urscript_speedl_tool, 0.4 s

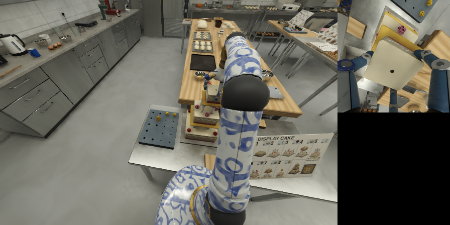R 264 422 515, 0 100 0, 15 0 99, 99, tips 0 -55 147, 51 28 146, -52 29 147. Base. Camera 800, 0 76 65, 100 0 0

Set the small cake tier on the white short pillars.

speedl(in_tool([0.019, -0.007, 0.007, 0.00, 0.00, 0.00]), a=5)
rq_move(104)
set_thumb([0.000, 0.000, 0.000])
set_index([0.000, 0.000, 0.000])
set_middle([0.000, 0.000, 0.000])
set_base([0.000, 0.000, 0.000])
